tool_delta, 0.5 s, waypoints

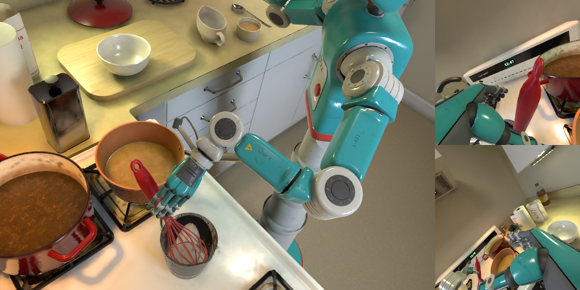R 101 359 763, -19 5 -98, -96 18 19, 63, tips 10 -8 81, 14 69 82, 3 70 83, -8 70 80, -19 69 68. L -35 557 353, -47 88 2, 36 17 92, 63, tips 10 8 81, 14 -70 82, 2 -70 82, -8 -71 80, -18 -68 68. Camera 752, 9 76 65, 99 -12 0

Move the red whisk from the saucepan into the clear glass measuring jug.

R500500500500500500500 L500500491t500500500i500500499m500500500r500500500l500499500
